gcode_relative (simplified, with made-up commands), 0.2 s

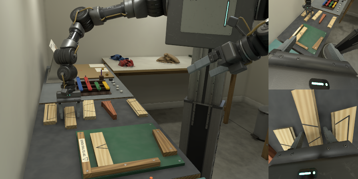R 402 -536 876, 10 10 -99, 71 -71 0, 66. L 479 80 1205, -18 -80 -58, -90 37 -22, 110. Base. Camera 1166 205 1361, -84 -43 -32, -47 88 4

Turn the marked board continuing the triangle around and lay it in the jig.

T1 G91 G1 X0.5 Y0.3 Z-0.2 A0.0 B0.0 C0.0 S26.3
